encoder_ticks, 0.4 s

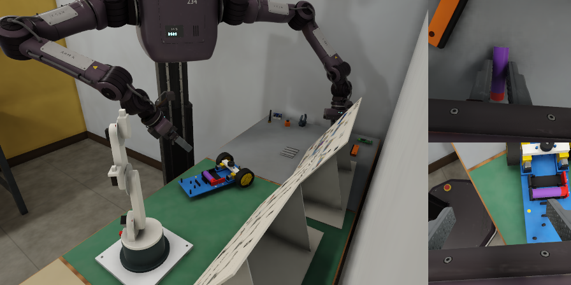R joints 62 63 -97 119 -40 4 -143, 322 -79 146, -9 63 -77, 99 15 0, 110. L joints 58 86 -112 68 -25 24 -124, 325 631 42, 23 -12 -97, -48 -88 0, 17. Torso joints 834. Base. Camera 1109 -268 546, -83 33 -45, 37 93 0
2750,2764,939,3404,1592,2097,426,110,2708,3023,778,2816,1766,2326,638,17,834,0,0,2048

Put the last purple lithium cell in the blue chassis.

2751,2763,939,3403,1592,2098,427,110,2780,3171,865,3054,1569,2189,922,9,834,0,0,2048
